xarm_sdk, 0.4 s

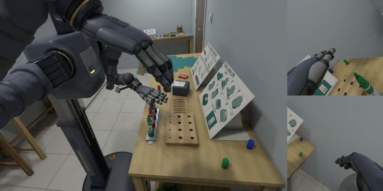R 410 -380 519, 0 0 -100, 100 0 0, 96, tips 15 -12 123, 21 106 124, 4 106 125, -13 107 122, -28 104 102. L 378 7 170, 39 -27 -88, -69 55 -47, 29, tips 56 -104 74, 27 -143 97, 5 -153 102, -17 -145 98, -40 -123 85. Base. Camera 475 -653 657, -17 84 -52, 98 12 -13
right.set_servo_cartesian([409.9, -379.8, 519.0, -180.0, 0.0, 90.0])
right.set_gripper_position(850)
right.move_thumb(15.0, -12.0, 123.1)
right.move_index(21.1, 105.6, 124.2)
right.move_middle(4.0, 106.3, 125.3)
right.move_ring(-12.5, 106.7, 121.6)
right.move_little(-28.1, 104.4, 102.2)
left.set_servo_cartesian([378.2, 7.2, 169.9, -151.8, 1.8, -127.8])
left.set_gripper_position(257)
left.move_thumb(55.7, -104.2, 74.0)
left.move_index(26.7, -143.5, 97.2)
left.move_middle(4.6, -153.0, 102.0)
left.move_ring(-17.1, -145.1, 97.6)
left.move_little(-40.3, -123.1, 85.3)
base.move(0.0, 0.0, 0.0)

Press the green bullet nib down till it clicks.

right.set_servo_cartesian([410.0, -380.1, 518.8, -180.0, 0.0, 90.0])
left.set_servo_cartesian([382.7, -48.5, 145.5, -146.1, 0.3, -119.0])
left.set_gripper_position(258)
left.move_thumb(55.5, -104.0, 74.2)
left.move_index(26.6, -142.8, 97.9)
left.move_middle(4.6, -153.2, 101.8)
left.move_ring(-17.1, -145.0, 97.7)
left.move_little(-40.1, -122.3, 86.0)
base.move(-0.1, 0.0, 0.0)
